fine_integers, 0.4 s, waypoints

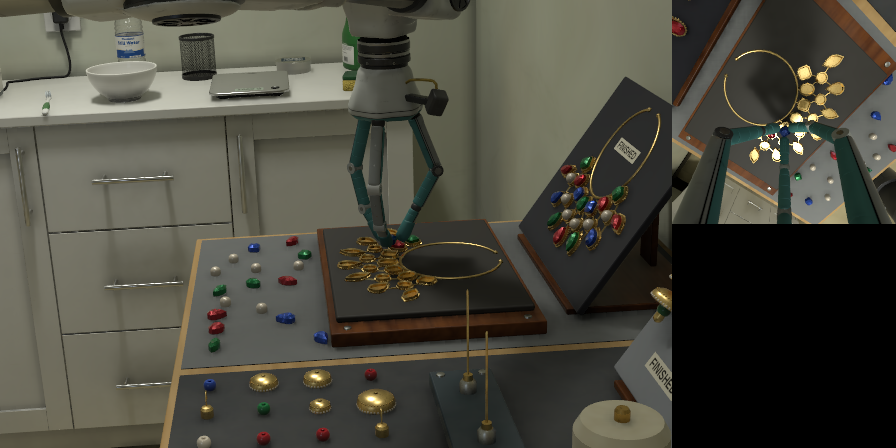R 603 32 53, 0 0 -100, -98 -22 0, 15, tips 0 -14 200, 12 7 200, -11 7 199. Base. Camera 569 -1212 489, -2 95 -32, 100 1 -4
60323,3241,5348,-24484,19634,-55,1467,0,-1361,19952,1226,696,19953,-1128,742,19912,0,0,0

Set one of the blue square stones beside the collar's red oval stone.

60205,3275,4624,-24507,19578,-59,1177,0,-1291,19933,1023,673,19852,-1067,619,19927,-3,1,1
